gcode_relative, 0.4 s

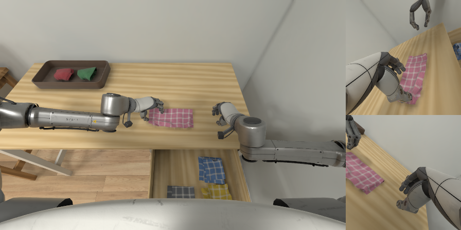R 500 -207 943, 28 4 -96, 95 15 28, 27, tips 15 29 134, 25 72 135, 6 72 135, -11 72 132. L 534 95 913, 12 -16 -98, -54 82 -20, 65, tips 12 -11 134, 25 -92 136, 6 -92 135, -11 -93 131. Base. Head 0 56. Camera 126 0 1522, 56 0 -83, 0 -100 0

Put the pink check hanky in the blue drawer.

T1 G91 G1 X0.0 Y0.0 Z0.0 A0.0 B0.0 C0.0 S26.8
T2 G91 G1 X14.8 Y-32.9 Z-7.1 A2.4 B2.1 C-11.0 S66.6
